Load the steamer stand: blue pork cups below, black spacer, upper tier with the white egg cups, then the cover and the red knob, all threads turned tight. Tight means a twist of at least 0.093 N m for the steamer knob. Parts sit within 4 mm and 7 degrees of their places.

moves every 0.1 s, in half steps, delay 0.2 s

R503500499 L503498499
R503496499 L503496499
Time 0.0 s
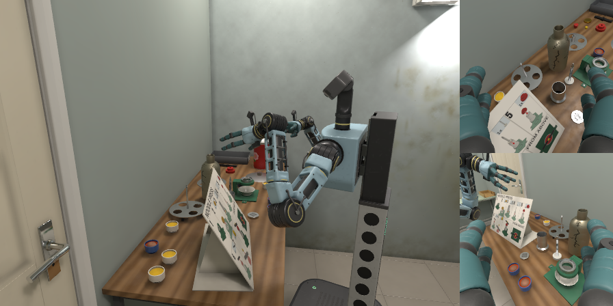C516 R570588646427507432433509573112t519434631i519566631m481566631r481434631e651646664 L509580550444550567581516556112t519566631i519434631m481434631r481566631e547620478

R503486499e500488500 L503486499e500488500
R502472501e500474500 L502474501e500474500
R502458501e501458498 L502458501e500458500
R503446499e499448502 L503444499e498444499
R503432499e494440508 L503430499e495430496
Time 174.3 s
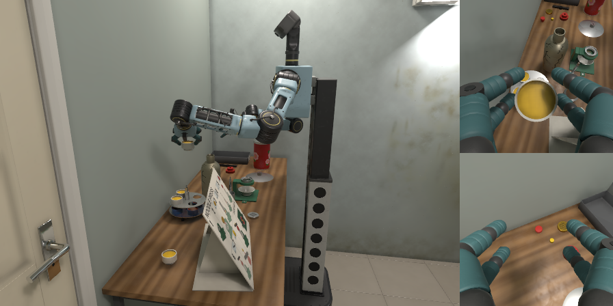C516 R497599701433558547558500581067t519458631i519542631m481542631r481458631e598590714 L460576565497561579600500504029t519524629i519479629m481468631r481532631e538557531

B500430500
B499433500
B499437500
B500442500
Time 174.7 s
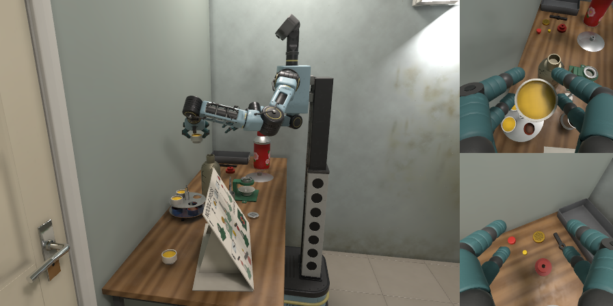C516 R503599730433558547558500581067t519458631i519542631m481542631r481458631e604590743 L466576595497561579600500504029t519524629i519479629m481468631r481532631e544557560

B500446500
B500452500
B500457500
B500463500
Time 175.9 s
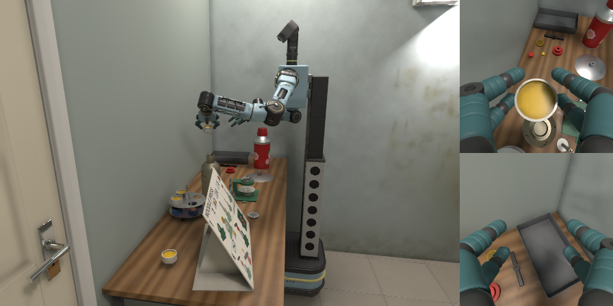C516 R511599772433558547558500581067t519458631i519542631m481542631r481458631e611590781 L474576636497561579600500504029t519524629i519479629m481468631r481532631e551557598

hold
hold
hold
hold
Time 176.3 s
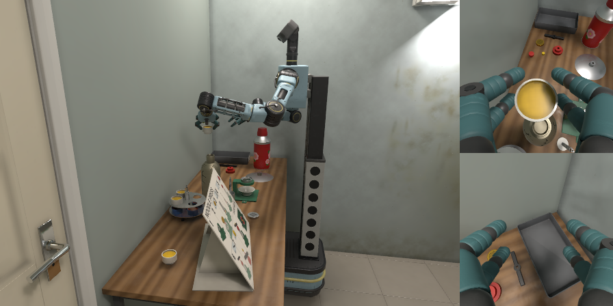C516 R511599771433558547558500581067t519458631i519542631m481542631r481458631e611590781 L474576636497561579600500504029t519524629i519479629m481468631r481532631e551557598

hold
L505508489500492500500
L509516478500482500500
L513530464500470500500
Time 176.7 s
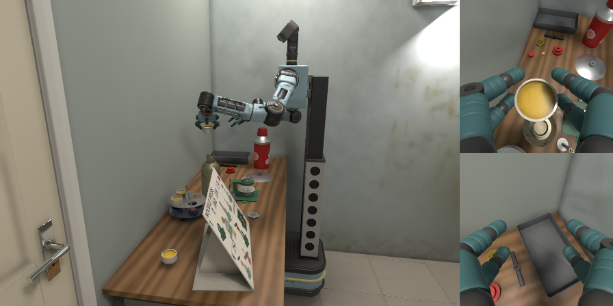C516 R511599771433558547558500581067t519458631i519542631m481542631r481458631e611590781 L474576636497561579600500504029t519524629i519479629m481468631r481532631e551557598

L517538455500460500500
L517546449500454500500
L515548443500452500500
L513550443498452499500
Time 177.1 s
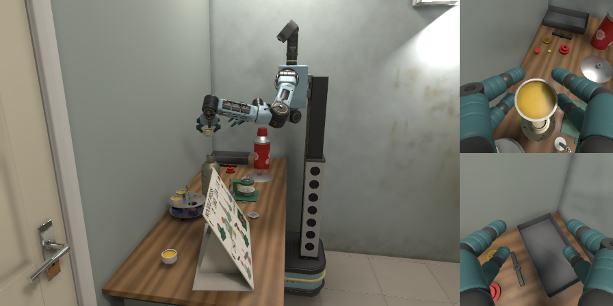C516 R511599771433558547558500581067t519458631i519542631m481542631r481458631e611590781 L475581630484561578598500520029t519524629i519479629m481468631r481532631e561560596

L511550442498452499500
L511552444498450499500
L510554446498450499500
L506556448499450502500
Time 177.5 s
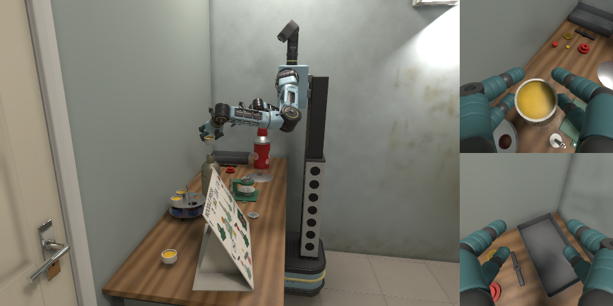C516 R511599771433558547558500581067t519458631i519542631m481542631r481458631e611590781 L476589620464561571589500546029t519524629i519479629m481468631r481532631e572565598

L506556450499452502500
L505558452500452500500
L504558454498452499500
L501560455498450499500
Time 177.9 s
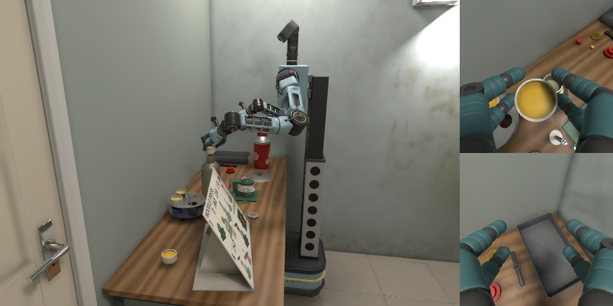C516 R511599771433558547558500581067t519458631i519542631m481542631r481458631e611590781 L477599611446561558573500568029t519524629i519479629m481468631r481532631e580570602

L501562457498450499500
L500564463500450500500
L500564470500452500500
L497564475500452500500
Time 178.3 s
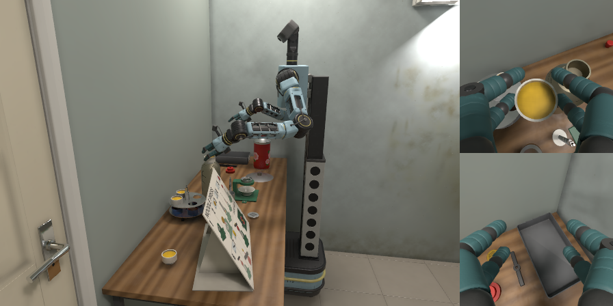C516 R511599771433558547558500581067t519458631i519542631m481542631r481458631e611590781 L476607604434561544555500583029t519524629i519479629m481468631r481532631e585574606

L496564479498452499500
L494566482498450499500
L493564486499450502500
L493564491499452502500
